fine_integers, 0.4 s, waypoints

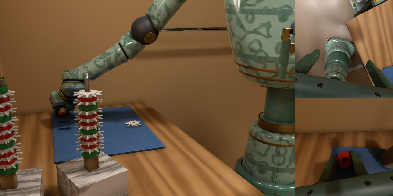R 32 -777 24, -44 -56 -70, -79 62 1, 35. L 349 4 282, 0 0 -100, -1 -100 0, 110. Base. Camera 977 -145 393, -92 -28 -28, -29 96 1
3199,-77660,2411,10534,-21509,4291,3470,34884,447,28197,-31401,130,-11,11000,0,0,0

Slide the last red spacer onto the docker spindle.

12430,-70090,11420,14167,-19803,5798,0,34884,416,28196,-31397,130,-8,11000,-5,5,-5
